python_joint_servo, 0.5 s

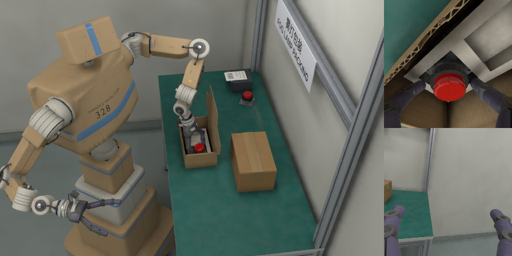R joints -31 24 52 130 -47 7 131, 366 -413 1088, 95 31 -7, 31 -94 15, 126, tips 0 -74 146, 0 74 147. L joints 90 27 -125 114 -53 -34 77, 383 213 854, 35 -2 -94, 9 100 2, 68, tips 0 43 146, 0 -42 146. Torso joints 558. Base. Camera 1021 -1052 2340, -34 64 -69, 89 46 -1
right.servo_j([-0.536, 0.423, 0.905, 2.263, -0.825, 0.119, 2.288])
right.gripper.move(0.126)
right.move_thumb(0.000, -0.074, 0.146)
right.move_index(0.000, 0.074, 0.147)
left.servo_j([1.578, 0.465, -2.182, 1.989, -0.932, -0.591, 1.336])
left.gripper.move(0.068)
left.move_thumb(0.000, 0.043, 0.146)
left.move_index(0.000, -0.042, 0.146)
torso.move(0.558)
base.move(0.000, 0.000, 0.000)

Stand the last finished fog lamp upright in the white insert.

right.servo_j([-0.536, 0.421, 0.902, 2.260, -0.825, 0.120, 2.283])
left.servo_j([1.775, 0.552, -2.129, 2.185, -1.088, -0.449, 1.501])
left.gripper.move(0.078)
left.move_thumb(0.000, 0.048, 0.146)
left.move_index(0.000, -0.047, 0.146)
torso.move(0.559)
